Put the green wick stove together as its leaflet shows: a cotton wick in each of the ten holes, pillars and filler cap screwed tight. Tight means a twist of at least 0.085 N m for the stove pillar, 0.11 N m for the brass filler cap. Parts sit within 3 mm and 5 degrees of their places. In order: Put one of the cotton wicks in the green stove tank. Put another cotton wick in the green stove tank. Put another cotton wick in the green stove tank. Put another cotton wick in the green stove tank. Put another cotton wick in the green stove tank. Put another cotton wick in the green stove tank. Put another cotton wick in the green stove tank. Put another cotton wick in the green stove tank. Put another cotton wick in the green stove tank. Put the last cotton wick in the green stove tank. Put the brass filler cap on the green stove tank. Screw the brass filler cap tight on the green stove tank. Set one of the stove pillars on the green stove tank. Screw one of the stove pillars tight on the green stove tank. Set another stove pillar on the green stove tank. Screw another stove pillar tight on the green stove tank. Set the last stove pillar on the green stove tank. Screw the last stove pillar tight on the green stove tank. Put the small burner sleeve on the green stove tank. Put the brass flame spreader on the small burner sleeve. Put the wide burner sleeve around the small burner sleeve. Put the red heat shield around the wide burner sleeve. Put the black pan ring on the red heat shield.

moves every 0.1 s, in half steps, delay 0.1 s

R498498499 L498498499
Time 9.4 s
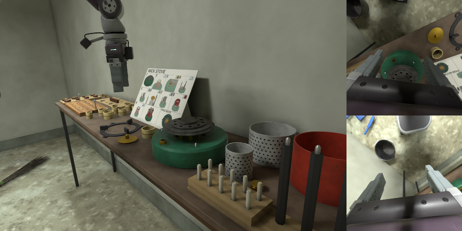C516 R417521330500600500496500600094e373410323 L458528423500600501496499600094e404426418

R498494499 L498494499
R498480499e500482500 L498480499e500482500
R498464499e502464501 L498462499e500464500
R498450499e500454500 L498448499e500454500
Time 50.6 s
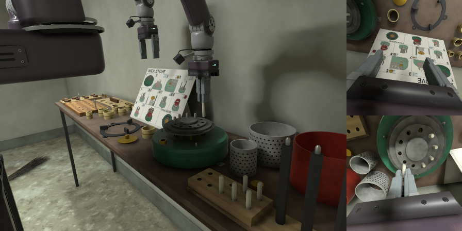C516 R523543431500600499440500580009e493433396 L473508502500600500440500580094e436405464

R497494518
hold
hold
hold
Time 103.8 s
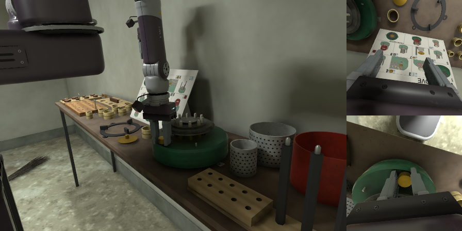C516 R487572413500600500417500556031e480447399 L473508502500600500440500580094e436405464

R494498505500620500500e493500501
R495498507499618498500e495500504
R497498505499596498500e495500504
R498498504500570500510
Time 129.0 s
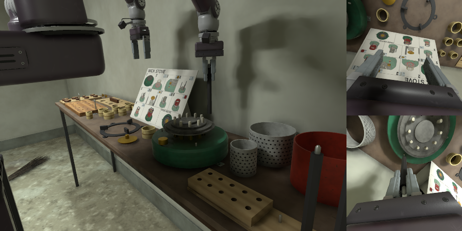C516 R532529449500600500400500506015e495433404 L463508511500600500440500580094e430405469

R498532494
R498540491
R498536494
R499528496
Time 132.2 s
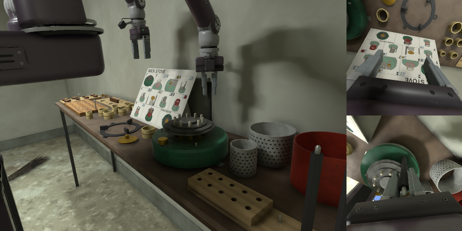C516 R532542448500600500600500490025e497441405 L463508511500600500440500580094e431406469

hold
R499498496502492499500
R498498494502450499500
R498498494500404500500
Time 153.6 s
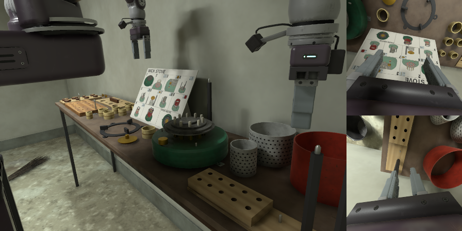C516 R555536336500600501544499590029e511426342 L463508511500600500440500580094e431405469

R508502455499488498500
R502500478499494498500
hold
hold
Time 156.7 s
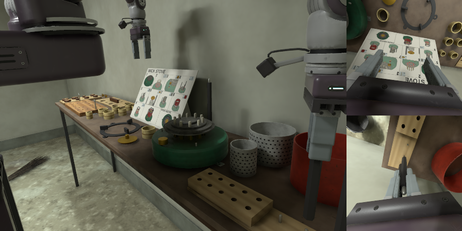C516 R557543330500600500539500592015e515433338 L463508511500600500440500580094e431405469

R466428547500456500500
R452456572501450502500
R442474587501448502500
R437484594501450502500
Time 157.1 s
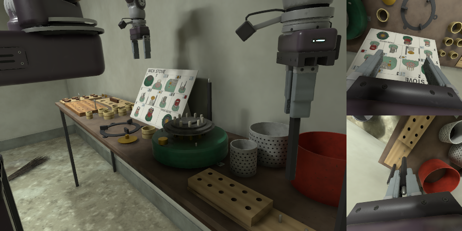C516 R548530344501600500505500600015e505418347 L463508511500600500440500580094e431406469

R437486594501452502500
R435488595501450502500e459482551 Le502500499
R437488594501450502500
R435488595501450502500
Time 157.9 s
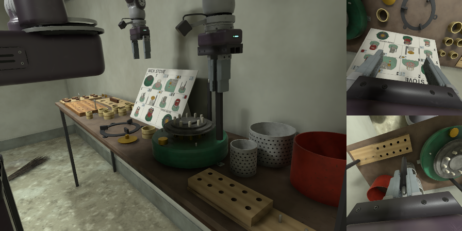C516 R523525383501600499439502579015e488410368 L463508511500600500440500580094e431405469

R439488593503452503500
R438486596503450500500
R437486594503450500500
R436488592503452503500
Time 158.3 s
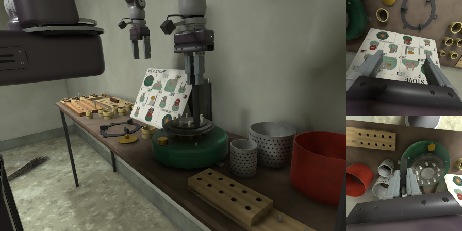C516 R513523401501600499418502557015e483409375 L463508511500600500440500580094e431405469

R437488594503450503500
R440488594501450502500
R440488594501450502500
R437488594501450502500
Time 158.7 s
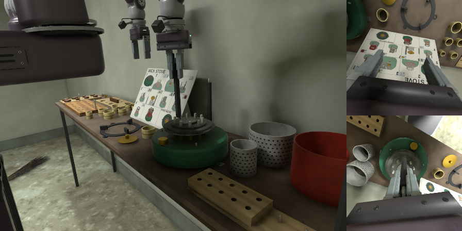C516 R499521423501600499402501521015e475409386 L463508511500600500440500580094e431405469

R437490591501450502500
R444506583501450502500
R454524570503452503500
R470540542503460500500
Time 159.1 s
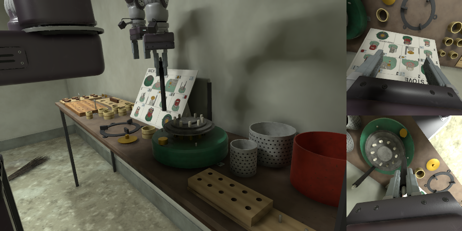C516 R488521439500600499401500490015e471412394 L463508511500600500440500580094e431405469

R487544518503472500500
R497528503503486500500
R499510498
hold
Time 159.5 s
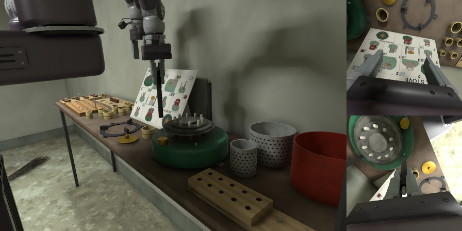C516 R486529443500600500404500473015e471418401 L463508512500600500440500580094e431405469

R497498497
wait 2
R500498497
R502498496
L499498496
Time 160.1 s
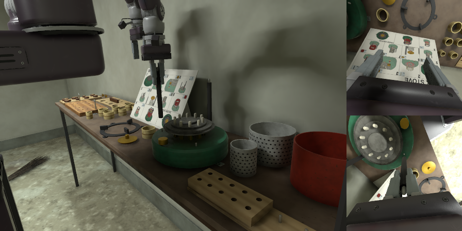C516 R486529443500600500404500473015e471418401 L463508512500600500440500580094e431405469

hold
hold
hold
R499516493
R500534490
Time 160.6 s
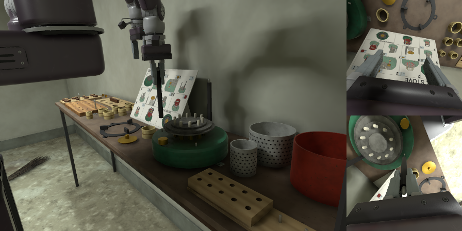C516 R486529443500600500404500473015e471418401 L463508511500600500440500580094e431405469

R500540490
R499536493500500500500
R501528494
R499520496
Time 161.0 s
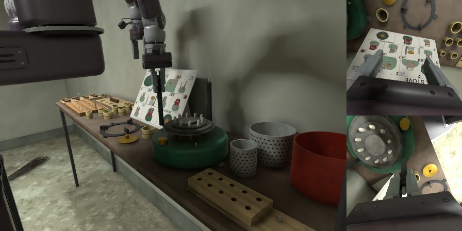C516 R486538442500600500404500473015e472424404 L463508511500600500440500580094e431405469

R499516496
R497516497
hold
R499502496500506500500
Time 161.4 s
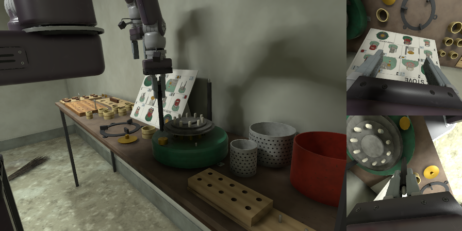C516 R486541442500600500404500473015e472426405 L463508511500600500440500580094e431405469

R499498493500544500500
R501498494500584500500
R501500494500604500500
R499500493500610500500
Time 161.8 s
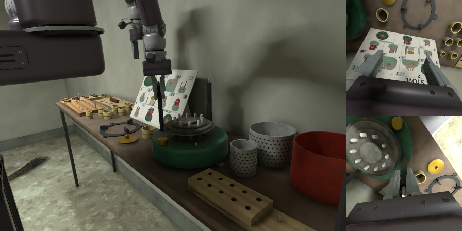C516 R486541442500600500400500503015e473426405 L463508512500600500440500580094e431405469

R499500493500612500500
R498500494500612500500
R498500494500610500500
R498500494500610500500
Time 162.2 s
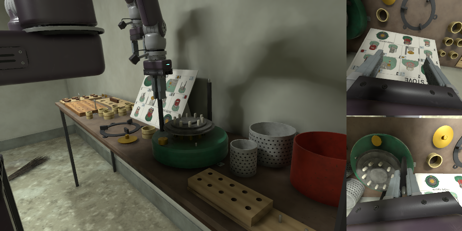C516 R486541442500600500432500573015e473426405 L463508512500600500440500580094e431405469

R498500494500612500500
R498500494500610500500e499506496 Le500502503
R498500494499610498500
R499500496499612498500
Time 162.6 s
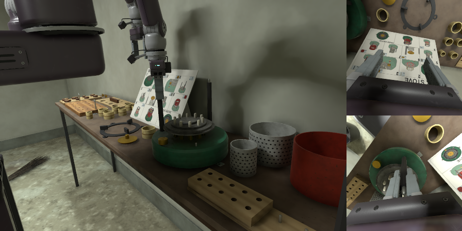C516 R486541442500600500514500599015e473427405 L463508511500600500440500580094e431405469

R499500496500610500500
R499500496499612498500
R497500497497610500500
R497500497500602500500
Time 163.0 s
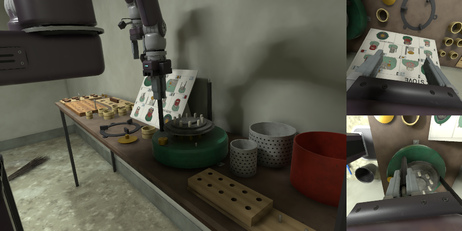C516 R486541442500600500581500559015e473426405 L463508511500600500440500580094e431405469

R497500497500566500500
R500500497498526501500
hold
hold
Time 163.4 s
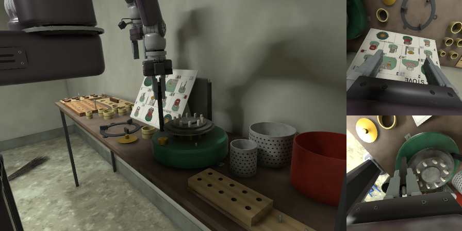C516 R486541442500600500597500523015e473426405 L463508511500600500440500580094e431405469

R499500498500498500510
R499500498500498500508
hold
R500498497
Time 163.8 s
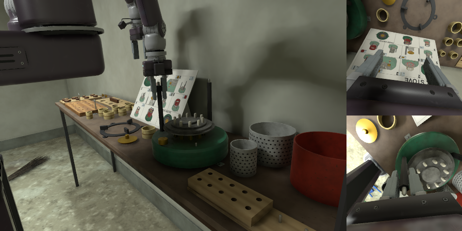C516 R486542442500600501597500524023e473427405 L463508511500600500440500580094e431406469

R499498496500492500500
R499498496500450500500
R499498496500406500500
R500498497500382500500
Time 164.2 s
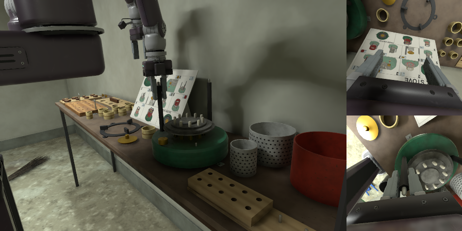C516 R486542442500600500593500537023e473427405 L463508511500600500440500580094e431405469

R500498497500376500500
R499498498500376500500
R499500498500376500500
R500500497498376501500
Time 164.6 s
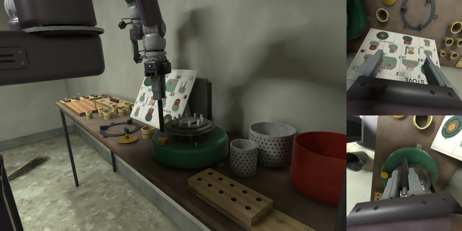C516 R486542442501600500521500598023e472426405 L463508511500600500440500580094e431405469

R500498497498376501500
R500498497501376502500
R499498496501378502500
R499498496500374500500
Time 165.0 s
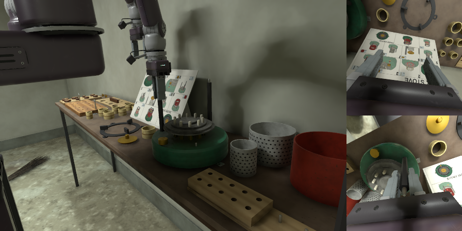C516 R486542442500600500446500584023e473426405 L463508511500600500440500580094e431405469

R500498497500374500500
R499500498500378500500
R499498498500376500500
R499498496500376500500e499504496 Le500502503
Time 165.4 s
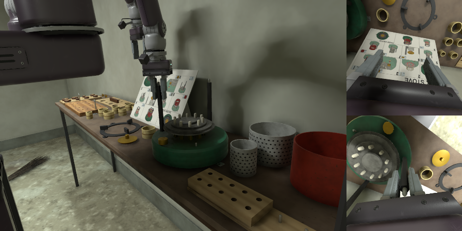C516 R486542442500600500400500499023e473426406 L463508511500600500440500580094e431405469

R499498496500378500500
R500498497500376500500
R500498497501374502500
R500498497501376502500
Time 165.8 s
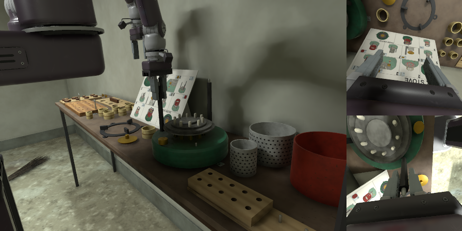C516 R486542442500600500430500429023e472427405 L463508511500600500440500580094e431405469

R500498497500378500500
R499498498500376500500
R499500498500378500500
R500500497500396500500
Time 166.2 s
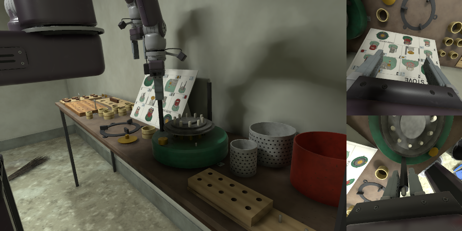C516 R486542442500600500522500403023e473427405 L463508511500600500440500580094e431405469

R500498497501420502500
R499498496501448502500
R500498497502468499477
R500498497502486499500
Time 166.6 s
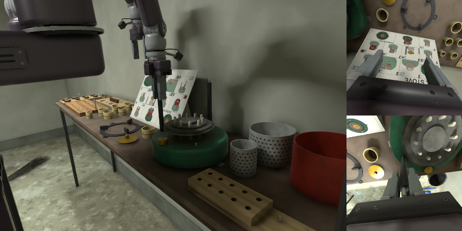C516 R486542442500600500568500427022e473427405 L463508511500600500440500580094e431405469

R500498497500496500500
hold
R499498496500508500500
R500498497500550500500
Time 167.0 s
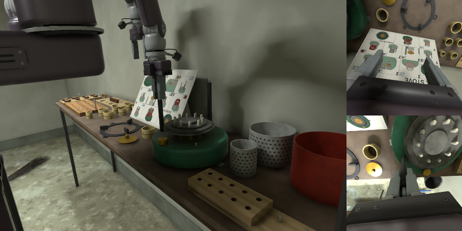C516 R486542442500600500571500430015e473427405 L463508511500600500440500580094e431405469

R500498497500594500500
R500498497500616500500
R500498497499620498500
R502498496499622498500
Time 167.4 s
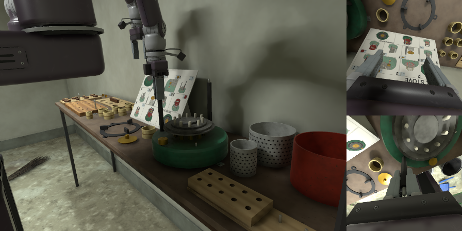C516 R486542442500600500524500403015e473427405 L463508511500600500440500580094e431405469

R501498494499620498500
R501498494499620498500
R501498494499620498500
R501498494499622498500
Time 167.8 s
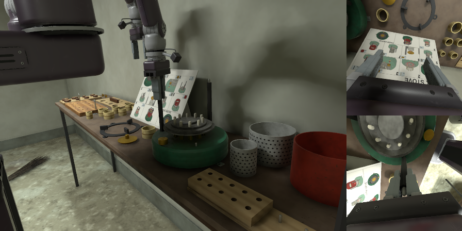C516 R486542442500600501440500420015e473426405 L463508512500600500440500580094e431405469

R501498494499622498500
R501498494497620500500
R501498494497622500500e499506496 Le500502503
R501498494497620500500
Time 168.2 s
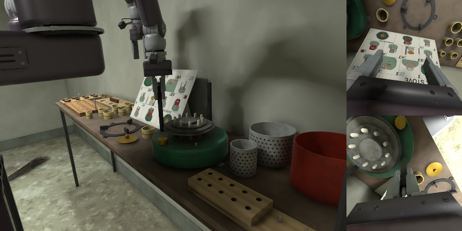C516 R486542442500600501400500506015e473427405 L463508511500600500440500580094e431405469

R501498494497622500500
R499498496498620501500
R498498494498622501500
R498498494498620501500
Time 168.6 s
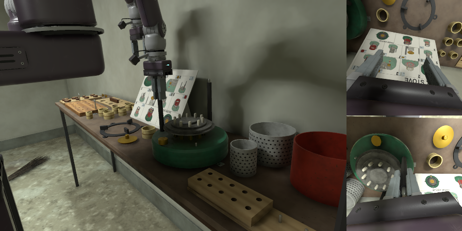C516 R486542442500600501432500574015e473427405 L463508511500600500440500580094e431405469

R499498496498622501500
R499498496498622501500
R499498496500622500500
R499498496500622500500
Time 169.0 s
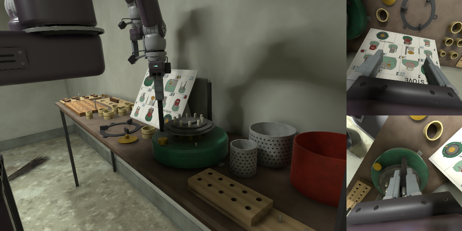C516 R486542442500600500513500599015e473427405 L463508511500600500440500580094e431405469

R499498496500620500500
R499498496500620500500
R499498496500612500500
R499498496500572500500
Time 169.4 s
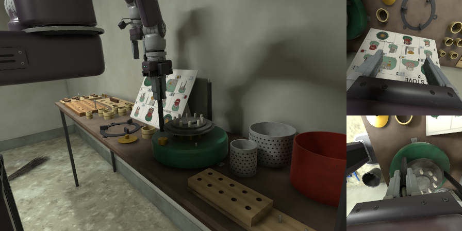C516 R486542442500600500585500553015e473427405 L463508511500600500440500580094e431405469

R499498496500528500500
hold
hold
R499498496500500500510
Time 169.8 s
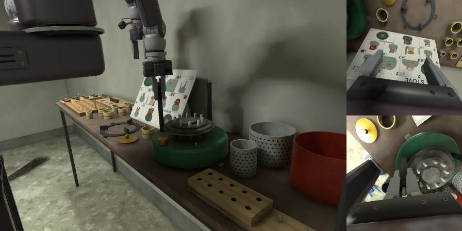C516 R486542442500600500597500524015e473427405 L463508511500600500440500580094e431405469

R500498497500500500508
R500498497
hold
R499498498500492500500
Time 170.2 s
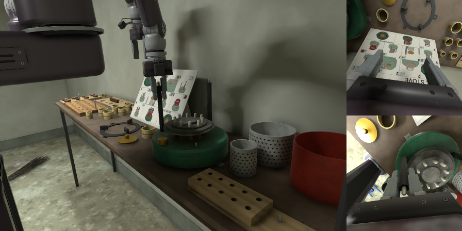C516 R486542442500600500597500524023e473427405 L463508511500600500440500580094e431405469

R499498498500450500500
R499498498500404500500
R499498498500380500500
R500498497500376500500
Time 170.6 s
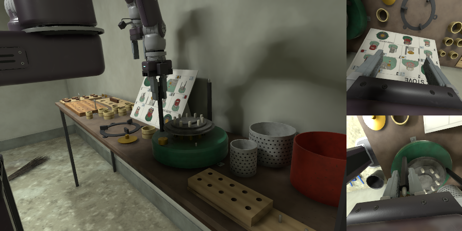C516 R486542442500600500577500564023e473427405 L463508511500600500440500580094e431405469

R500500497500378500500
R500500497498378501500
R499498496498376501500
R500498497501376502500
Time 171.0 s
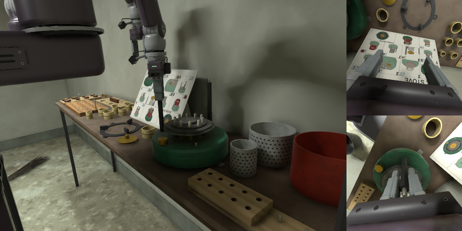C516 R486542442500600499487501599023e473427406 L463508511500600500440500580094e431405469

R499498498501376502500
R497498497500374500500
R499498496500376500500e499504496 Le503502503
R500498497500378500500
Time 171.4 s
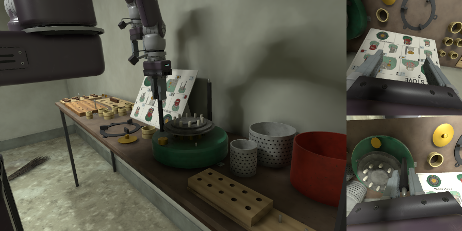C516 R486542442500600500421500561023e473426406 L463508511500600500440500580094e431405469

R500498497500378500500
R500498497500378500500
R500498497500376500500
R500498497500376500500
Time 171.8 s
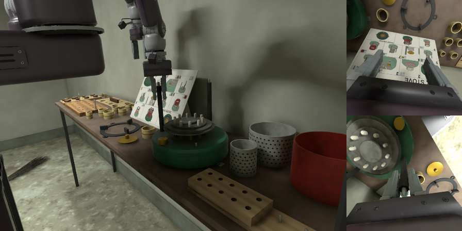C516 R486542442500600500403500477023e472427405 L463508511500600500440500580094e431405469

R499498498500374500500
R499500498500378500500
R499500496500376500500
R499498496500376500500
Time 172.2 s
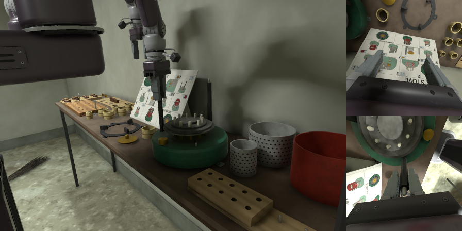C516 R486542442500600500458500409023e472427405 L463508511500600500440500580094e431405469

R500498497501376502500
R500498497501380502500
R500498497500398500500
R499498498500420500500
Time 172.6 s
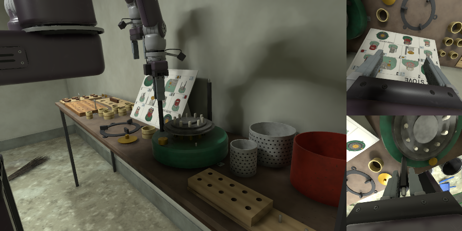C516 R486542442500600500542500409023e473427406 L463508511500600500440500580094e431405469

R499498498500446500500
R500498497500468500477
hold
hold
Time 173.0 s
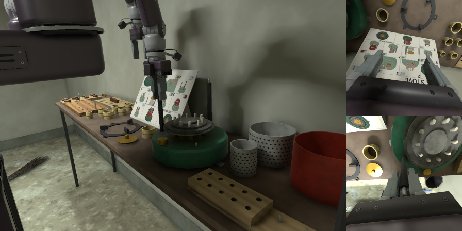C516 R486542442500600500571500429015e473427406 L463508511500600500440500580094e431405469

hold
R500498497500508500500
R500498497500548500500
R500498497500592500500
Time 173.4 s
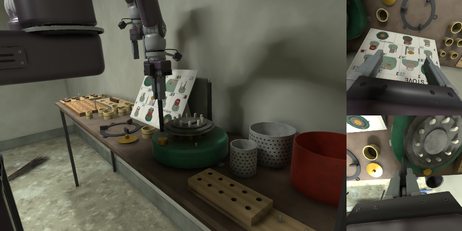C516 R486542442500600500567500426015e473427406 L463508511500600500440500580094e431405469

R500498497500616500500
R500498497499622498500e496504495 Le503502500
R500498497499622498500
R499498496499620498500
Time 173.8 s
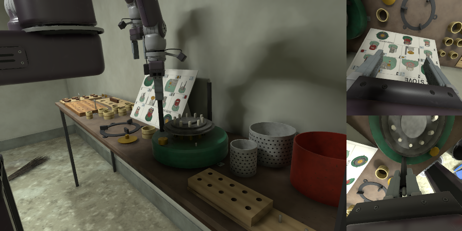C516 R486542442500600500490500401015e473427405 L463508511500600500440500580094e431405469

R499498496499620498500
R499498496499620498500
R499498496499620498500
R499498496497622500500
